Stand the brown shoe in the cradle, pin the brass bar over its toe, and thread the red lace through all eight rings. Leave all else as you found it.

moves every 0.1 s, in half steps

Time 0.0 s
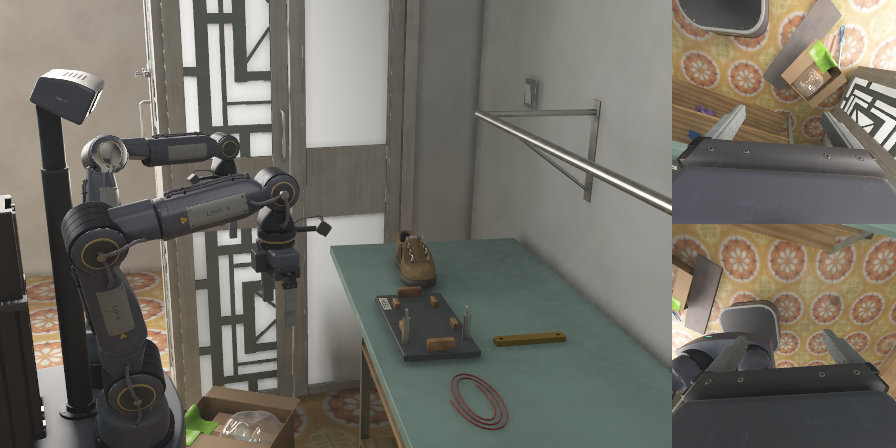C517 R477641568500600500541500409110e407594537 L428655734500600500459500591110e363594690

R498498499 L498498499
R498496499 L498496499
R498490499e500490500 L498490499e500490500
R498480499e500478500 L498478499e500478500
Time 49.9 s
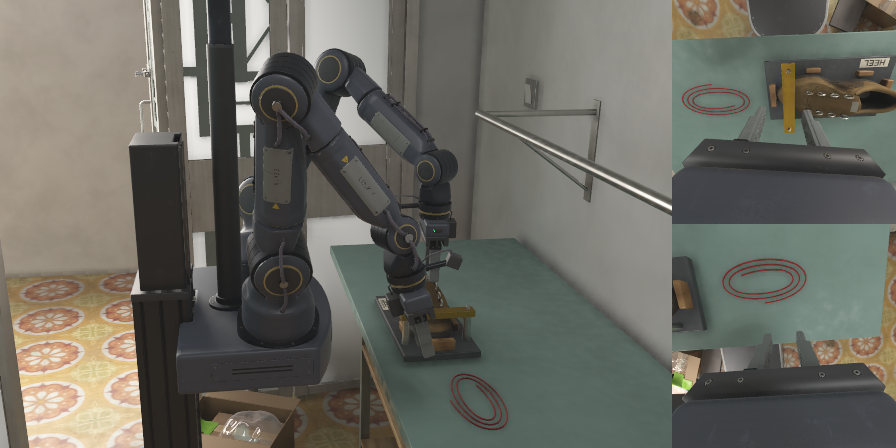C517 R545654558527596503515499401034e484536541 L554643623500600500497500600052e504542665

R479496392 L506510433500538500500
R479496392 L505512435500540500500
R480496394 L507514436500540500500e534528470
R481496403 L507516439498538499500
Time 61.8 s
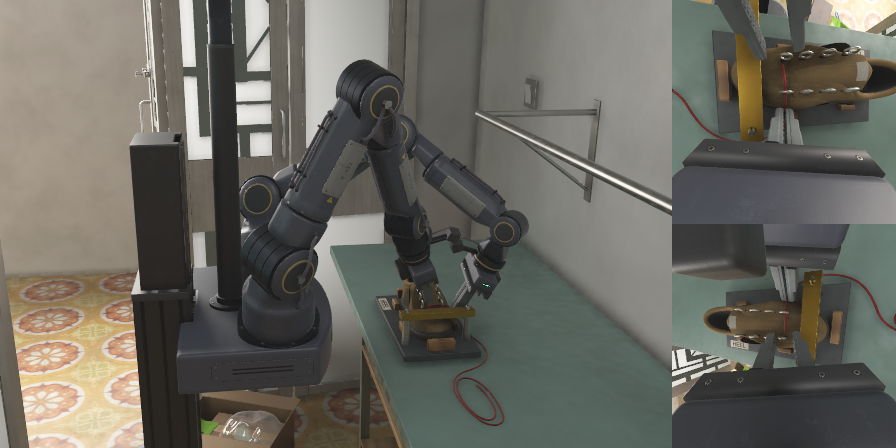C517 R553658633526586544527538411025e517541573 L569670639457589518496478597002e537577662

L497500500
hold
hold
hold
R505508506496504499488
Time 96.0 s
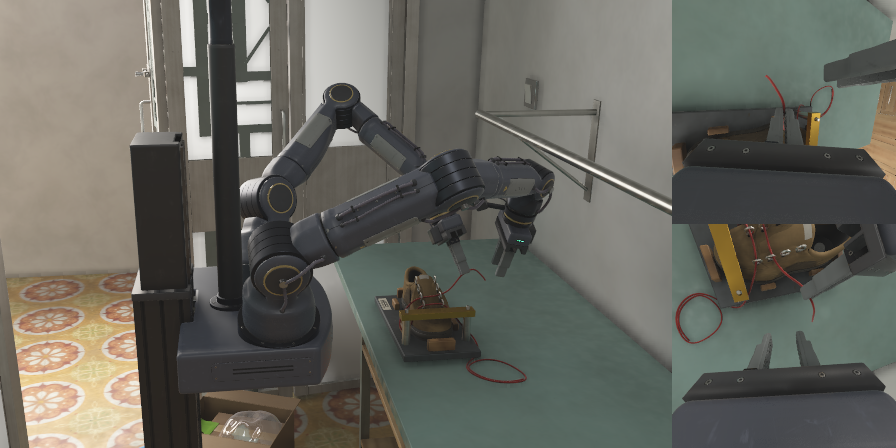C517 R593647643481595527501473596034e553577568 L577655657535586462512456411002e504567724

R493498473498540506500 L499496546507466517500
R491498474498540506500 L501496547508464516500
R490498476498538506500 L499496546510464514500
R490500476498538506500 L500494544511464513500
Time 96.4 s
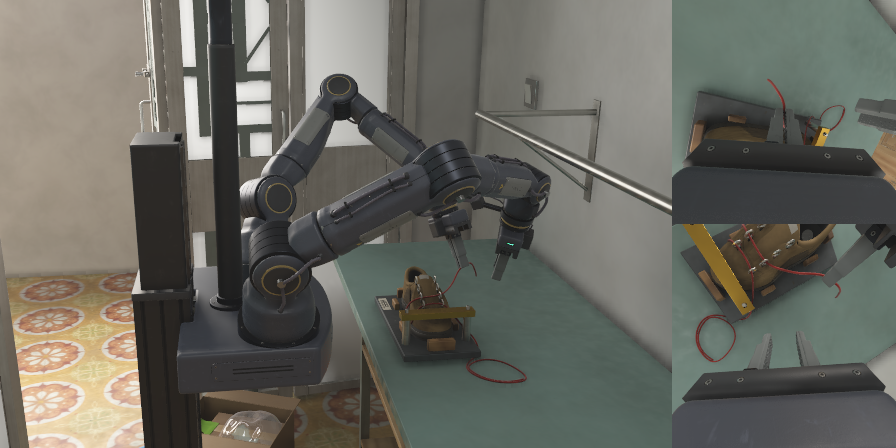C517 R591647637485594530529475592034e550572562 L578654666532591476539464415002e503562719

R489500477498538506500 L499494546511464513500
R486500478500540507500 L499494546512464511500
R485498480500538507500 L499494546511464508500
R484498478500538507500 L499494546511464508500
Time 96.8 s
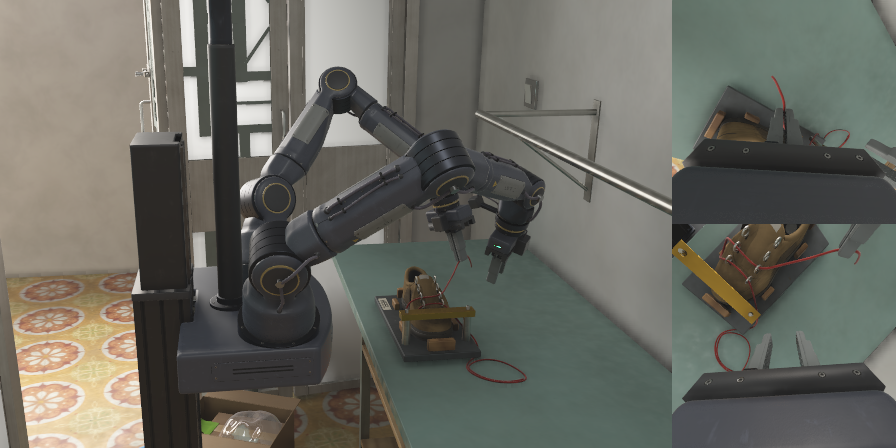C517 R589648633489594533554478581034e546567558 L578653676530595491562474426002e502557715

R482498480500538507500 L499494546510464507500e505492486
R481500482501538508500 L499494546511462505500e505494486
R480500483500538510500 L499494546512462504500e506492485
R480500483500538510500 L497494545513464502500e507492483
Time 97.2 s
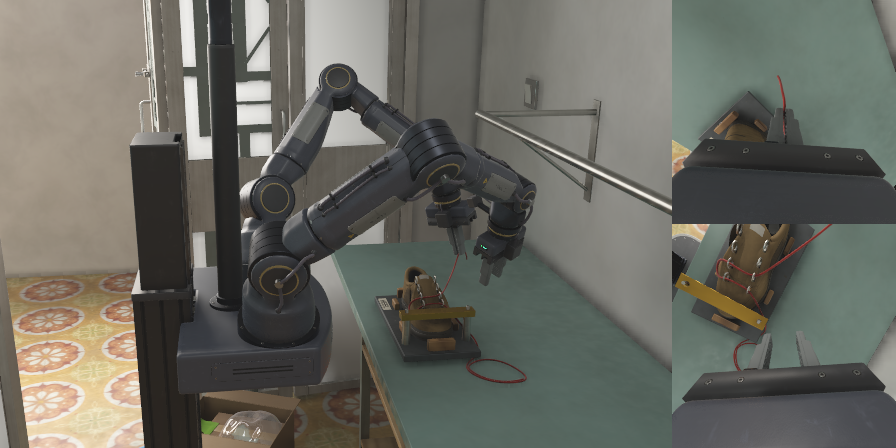C517 R585648629493593536575482563034e542562554 L578652686526596505580481444002e502555712

R479498488503538510500 L497492545514464500500
R478500486503538510500 L497492545513462499500
R477498488503538510500 L498492540511462498500
R477498491503538510500 L499494536511462498500
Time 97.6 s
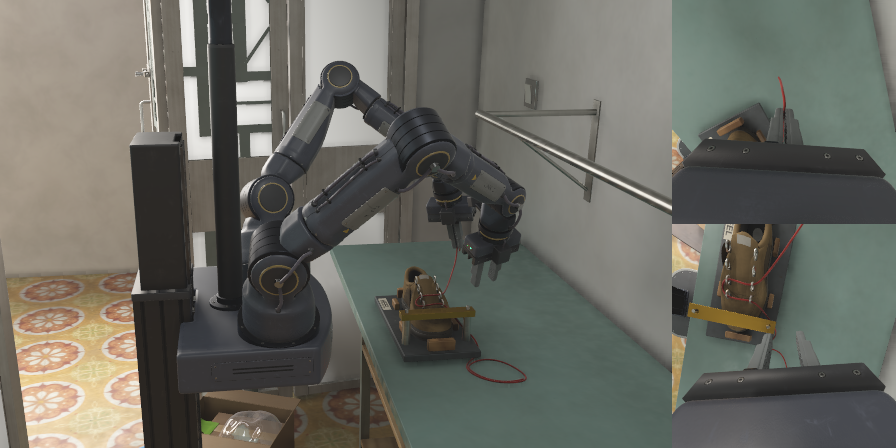C517 R581648627497592539591486540034e537558552 L578651695523595520593485465002e503553708

R476500493503538510500 L500494524510462500500
R476500493505538511500 L501496508506462502500
R475500494505538511500 L503498490500462503500
R474500496503536512500 L505498472496462502500
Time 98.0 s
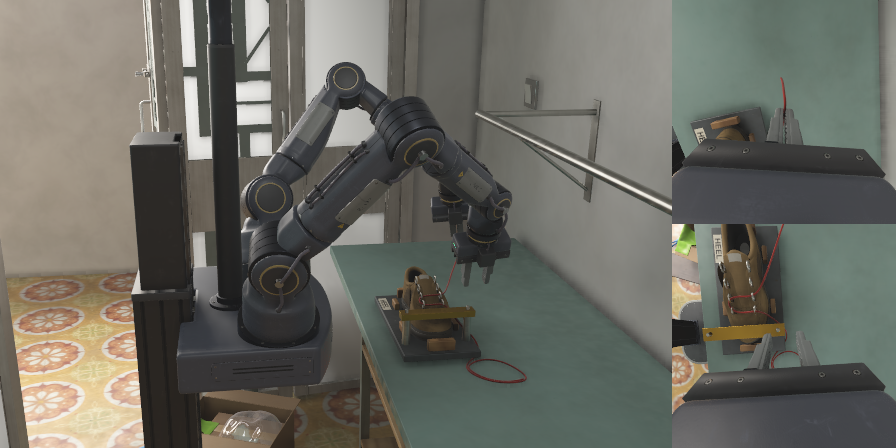C517 R577648626501591542599493513034e532553551 L579650697515594529599487491002e508554704

R474500499503536512500 L505498462495462504500
R474502501506536512500 L505498459495462504500
R474502501506538512500 L504500456495462504500
R473502503506536512500 L503500458495462504500
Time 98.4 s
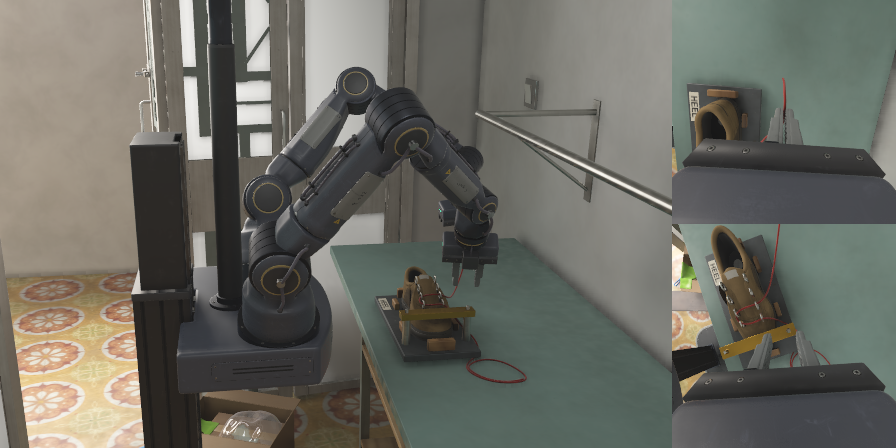C517 R573649626504590544600500490034e528550551 L580650690506596529598489515002e514556699

R474500506506536512500 L502500460497462505500
R473502507508536513500 L501500461498462503500
R473502507508536513500 L501500461499462504500
R473504510508536513500 L501500461499462504500
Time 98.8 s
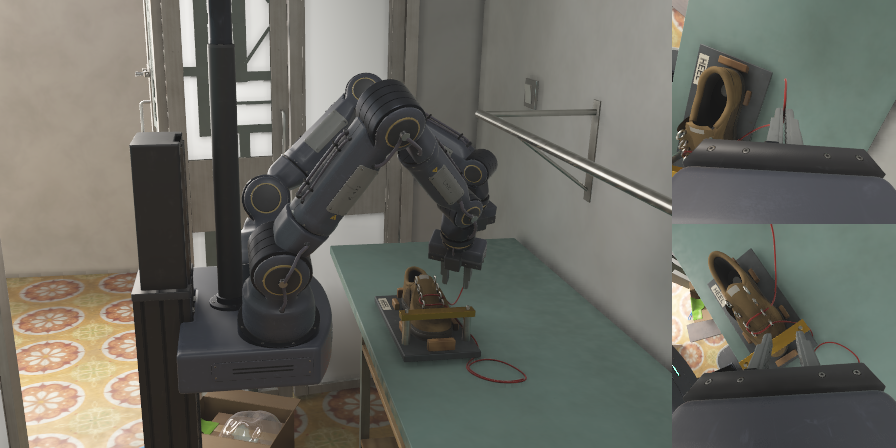C517 R567649627509588547592511462034e524547553 L581651681494596527589493545002e520559694

R473504513508536513500 L498500462501462506500
R474504516510536514500 L497500463502462504500
R473504517508536516500 L497500463504460505500
R473506520508534516500 L497502463504460505500
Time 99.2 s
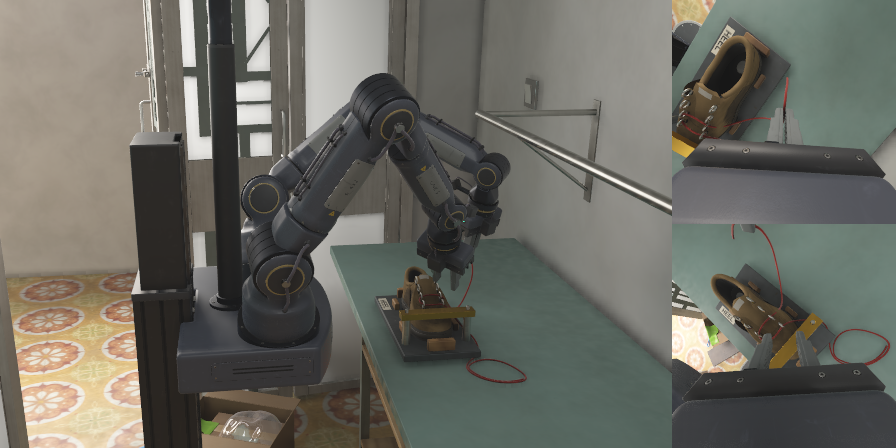C517 R562650630512586550578523441034e522545555 L581651673484595525574495567002e525562688

R474506523510534514500 L497502463505462506500
R475506524510536514500 L496502465507462505500
R474506526511536515500 L494500464508462506500e523524475
R475508529511534515500 L492500467508462506500
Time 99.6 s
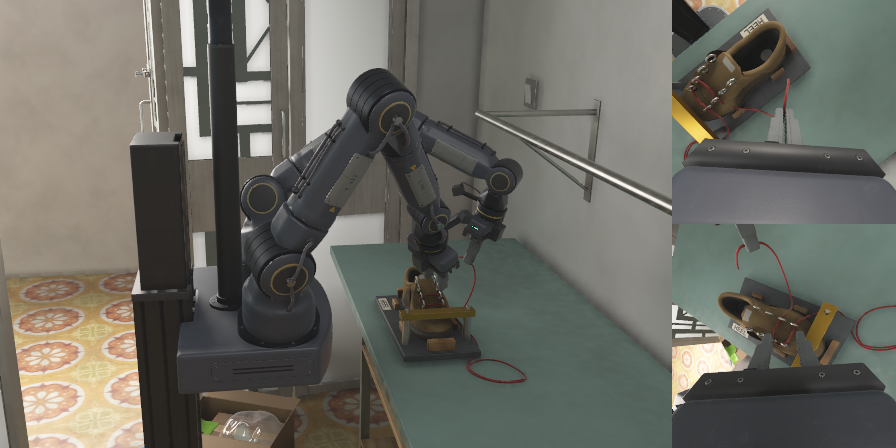C517 R557652635516584552558535426034e521543560 L580651666473593524553494584002e529566681

R478508531511534515500 L493502465508464506500
R478508531511532515500 L492502467510464507500
R481506526510528514500 L492504470513464507500
R485504521507520510500 L491502469513462507500
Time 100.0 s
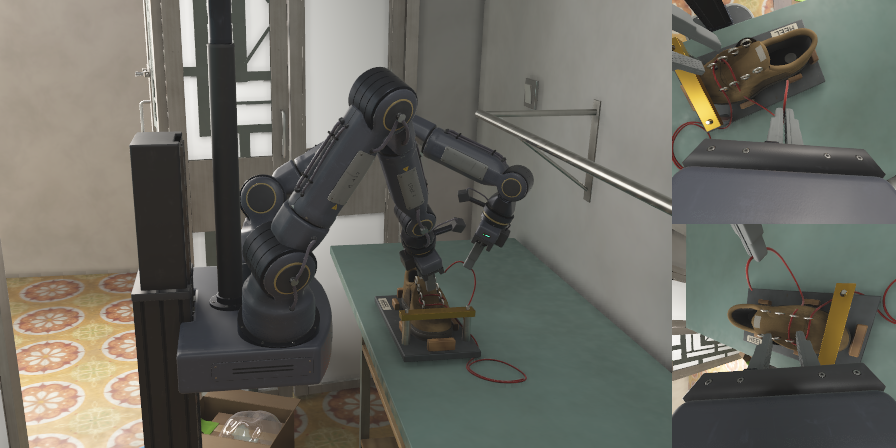C517 R553654640519582554538545419034e522543566 L579652660464591522533490594002e533571676

R491502513504512505500 L489502470513464507500
L489502470513466507500
R496500502 L491504474511472505500
L493502483509478504500
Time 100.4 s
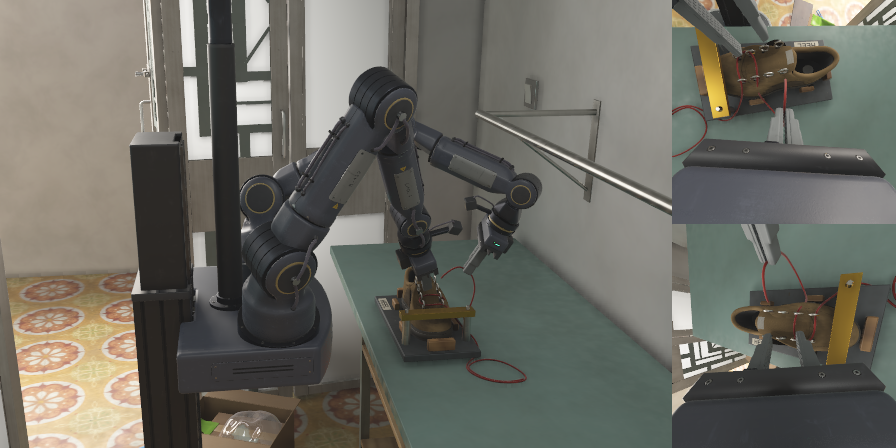C517 R552654643520581555530548417034e522543568 L577653653454587520508482598002e536575670

R497498500500500500500 L494500488505486503500
hold
L498500499500498500500
L499500502
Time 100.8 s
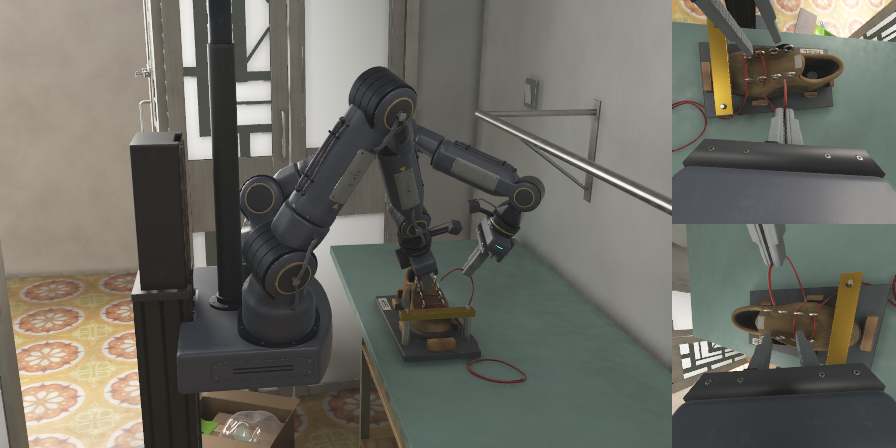C517 R552654643520581555530548417034e522543568 L577653652452586519502479598002e537576669

hold
L497498500
hold
hold
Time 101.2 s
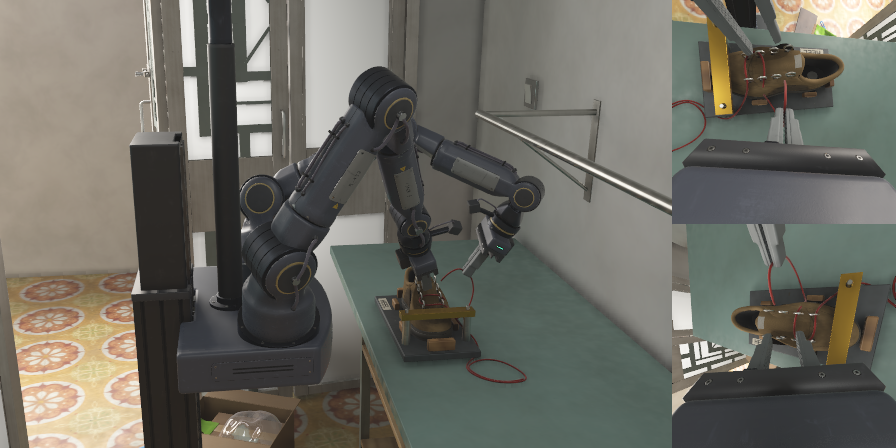C517 R552654643520581555530548418034e522543568 L577653652452586519501479598002e537576669

hold
hold
R499500502
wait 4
L497500500500494500500
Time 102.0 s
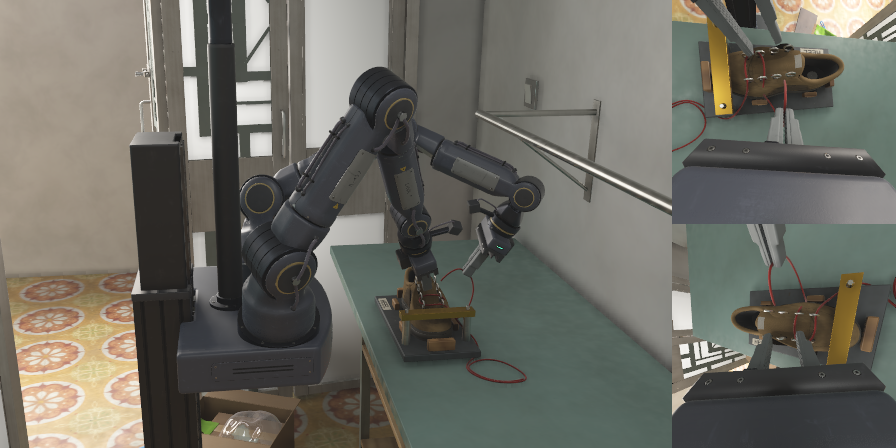C517 R552654643520581555530548418034e522543568 L577653652452586519502479598002e537576669

L496502499500486500500
L493506500500476500500
L491506499500474500500
L490506500500478500500
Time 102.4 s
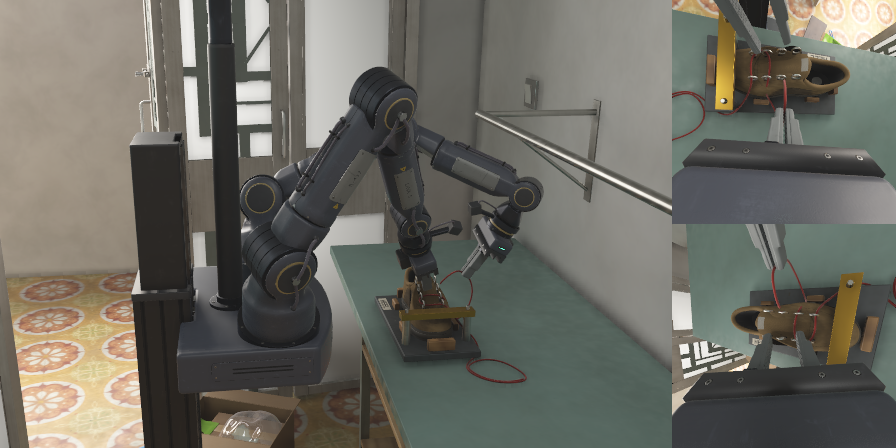C517 R552654643520581555530548418034e522543568 L576654652450586512488479597002e537577671

L488504499500486500500
L484506498
L484508498501498498500
L490516500500500497500
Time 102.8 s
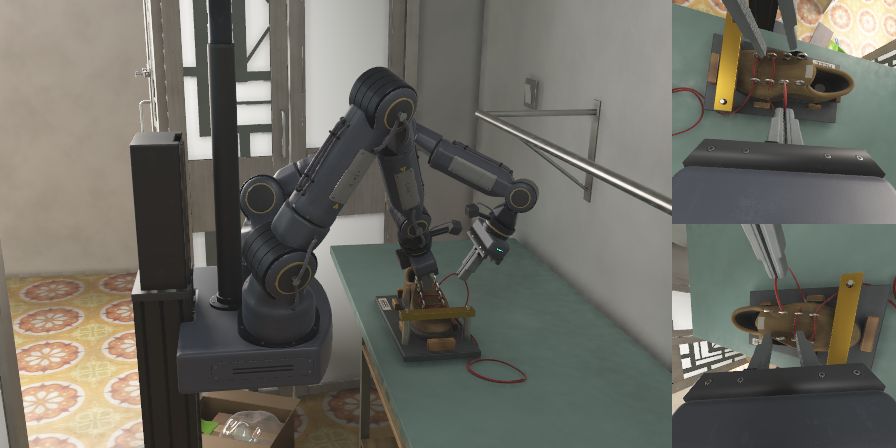C517 R552654643520581555530548418034e523543568 L574656652449586509482479596002e536575673

L497526500501500496500
L500536500502500494500
L497542500502500494500
L486536500500500493500
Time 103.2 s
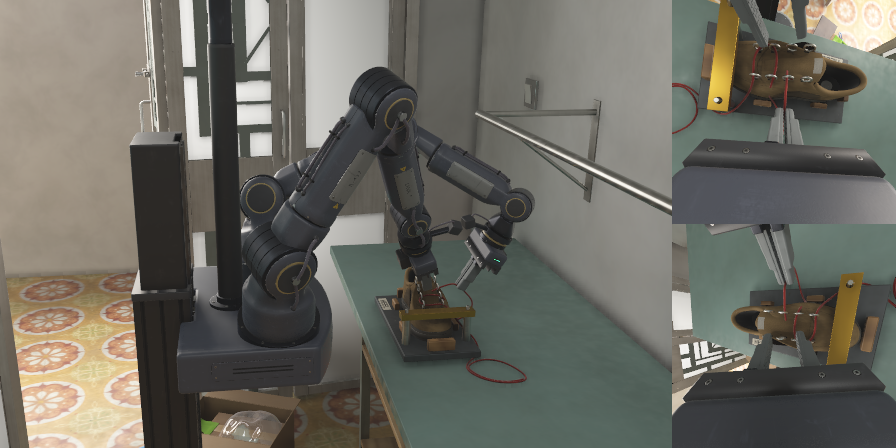C517 R552654643520581555530548418034e522543568 L573663652452587510481479596002e537576673

L476528500500500493500
L468514497500500493500
L471502496
L482496497
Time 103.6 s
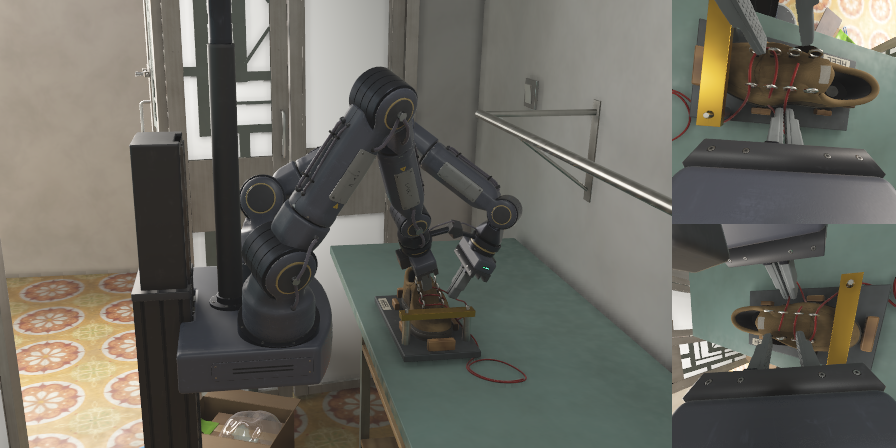C517 R552654643520581555530548418034e523543568 L568667651456589510480480596002e534572674

L491498499
hold
hold
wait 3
R499502504500506500479
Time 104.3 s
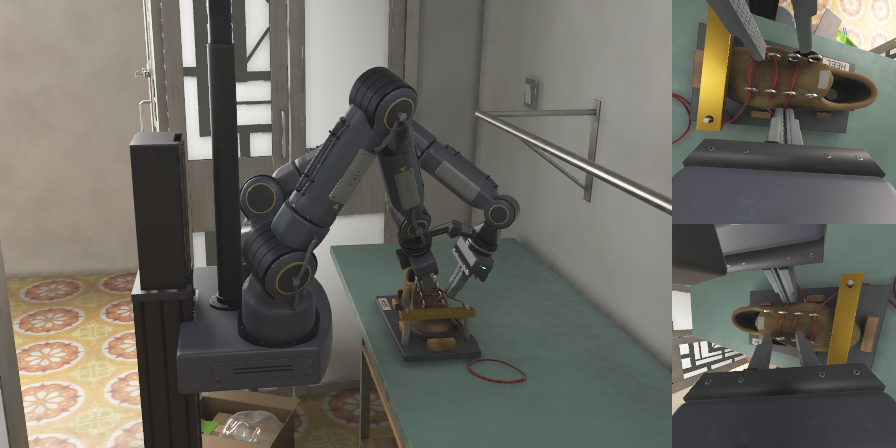C517 R552654643520581555530548417034e523543568 L567667651455589510480480596002e534572674

R503506510498514499500
R507510515496522499500
R509514519493530500500
R509516519491532499500
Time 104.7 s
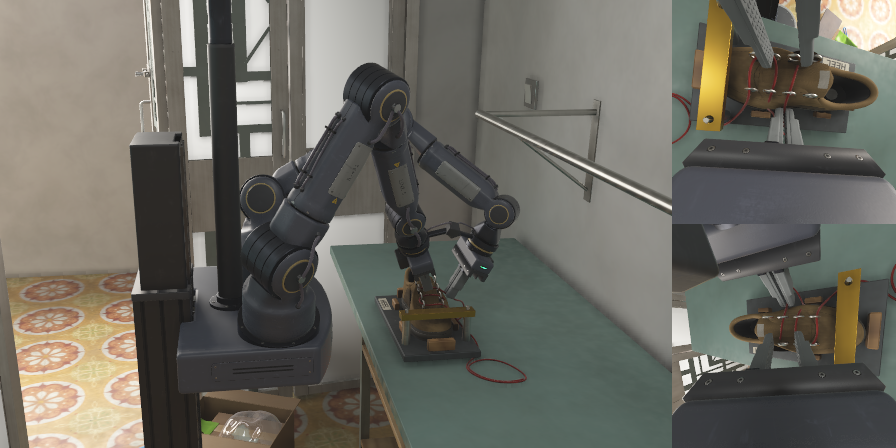C517 R554657646527583549518546413023e519542579 L567667651455589510480480596002e534572674

R510514517492528497500
R510514514495520497500
R509516511498512499500
R507516510498506499500
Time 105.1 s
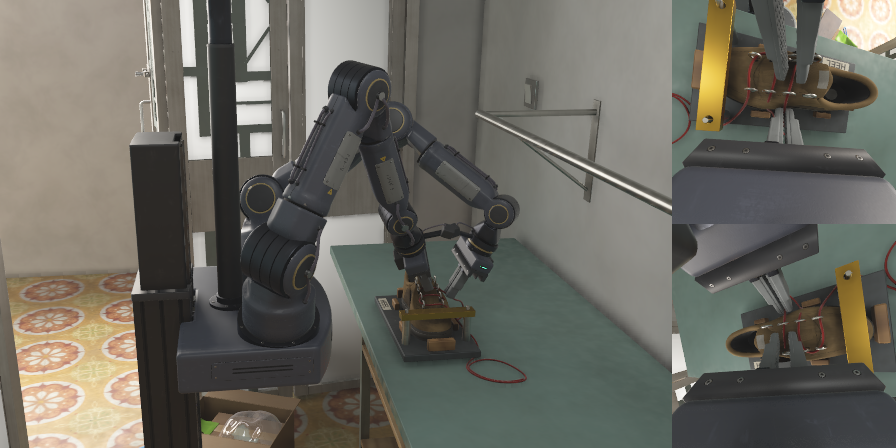C517 R555659649535584542505542410013e513542593 L567666651455589510480480596002e534572674

R507514507
R501510506
hold
R498504499500500500487
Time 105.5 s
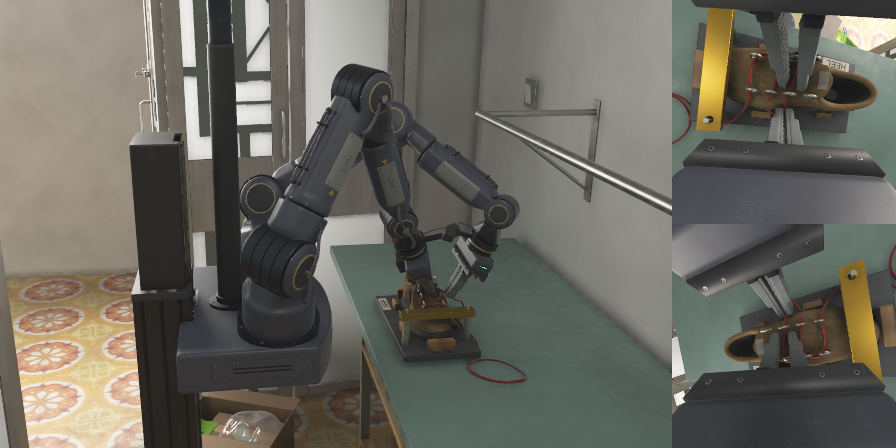C517 R557662650536584541504542409013e515544595 L567666651455589510480480596002e534572674

hold
R500500500
hold
hold
hold
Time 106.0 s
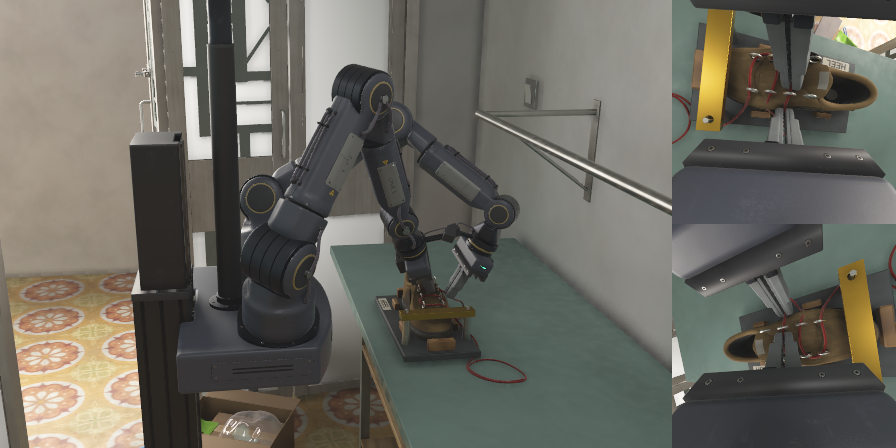C517 R557662650536584541504542409002e515544595 L567667651455589510480480596002e534572674

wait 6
R497498500500496500500 L496494499
R497498500500488500500 L496492499
R497496500500480500500 L497490498
R498494499500476500500 L497492498
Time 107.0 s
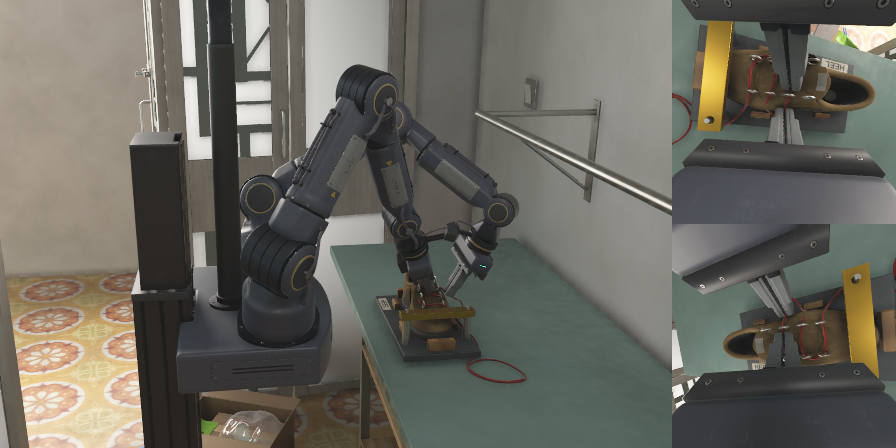C517 R557662650533584543511542410002e517544592 L567665651456589510480480596002e534571674

R498492499500474500500 L497492498
R496494499500478500500 L494494498
R494496498501484498500 L493496500
R490498497500490500500 L491496499
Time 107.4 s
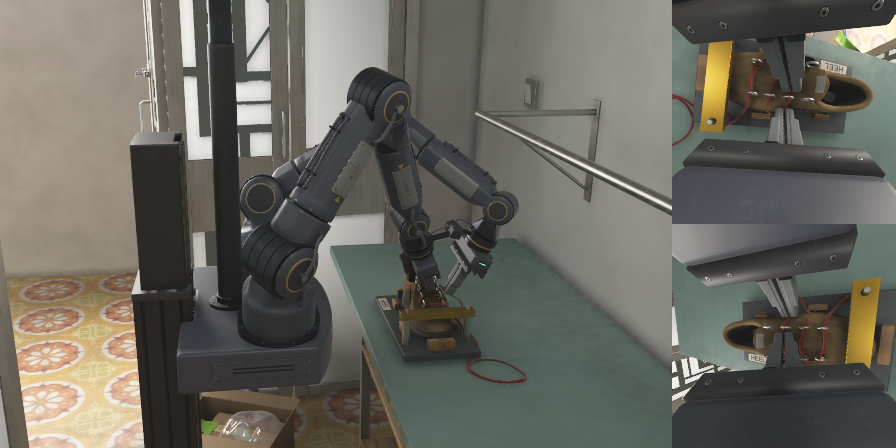C517 R556661650526584548524542413002e522545585 L566664651456589510480480596002e533570675

R488500496 L491496499
R486502500500498500511 L490494497
hold
hold
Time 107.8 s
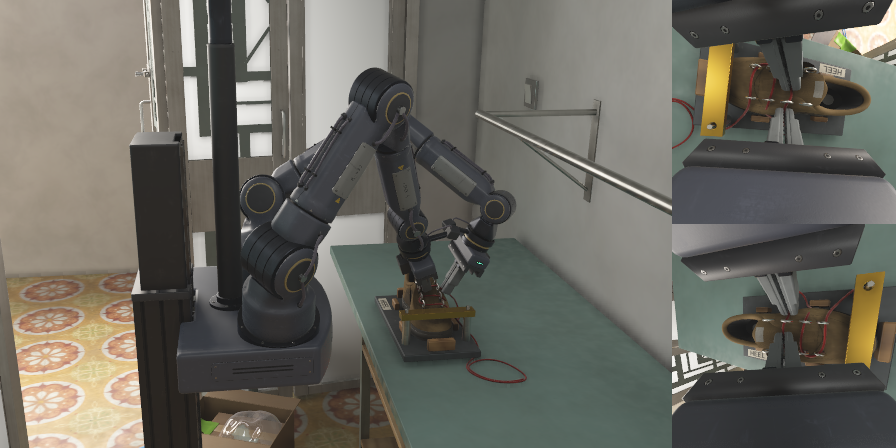C517 R554661650525584548526542413002e522545584 L565664650456589510480480596002e532569675

L497500500
R498498499
hold
R497496498
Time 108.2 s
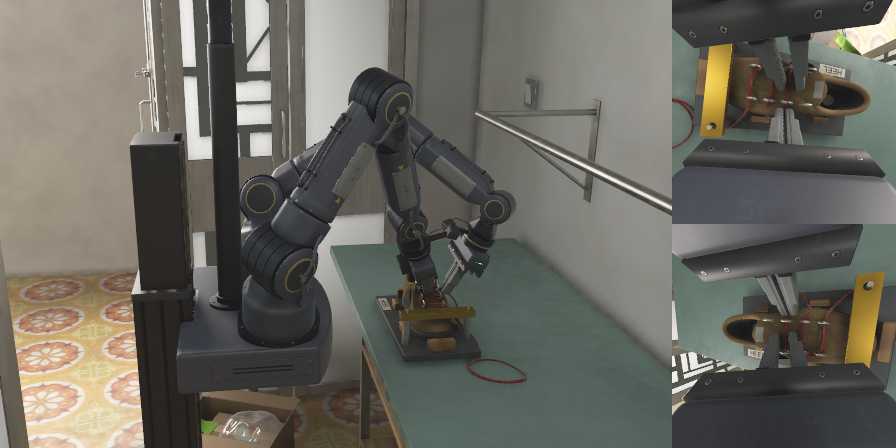C517 R554661649525584548526542413013e522545584 L565664651455589510480480596002e532569675

R496488492 L496496499
R494478488 L491496499
R489474485500498500500 L490494497
R484474484 L491494499
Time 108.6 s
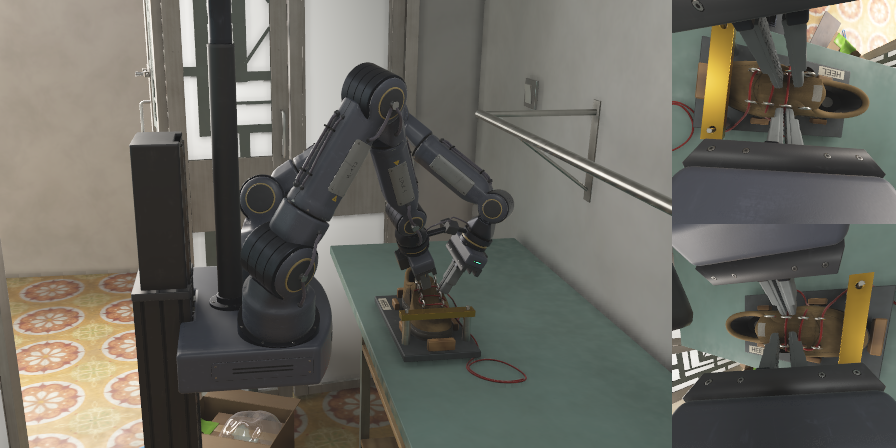C517 R553657647524584548527542413013e519542581 L564663650456589510480480596002e532568675

R474484481500496500500
R461492482
R460498484500496500500
R465498487
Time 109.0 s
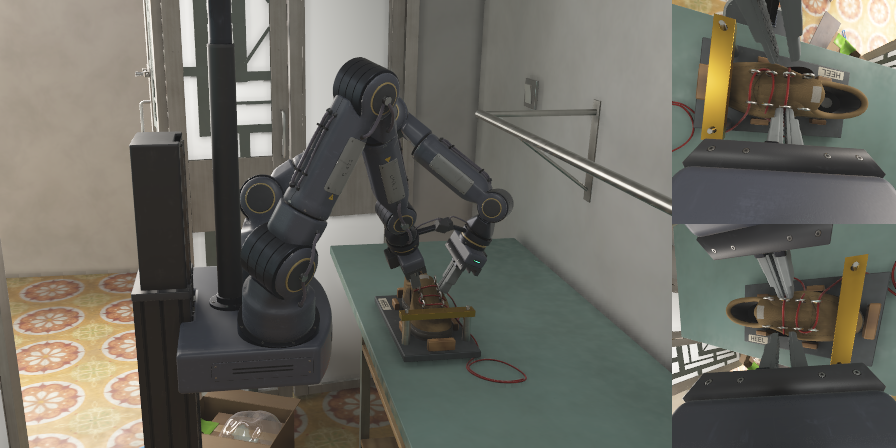C517 R546656644523584549529542414013e516540577 L563663650455589510480480596002e531568675

R480498493
hold
hold
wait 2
R498504503499500504500
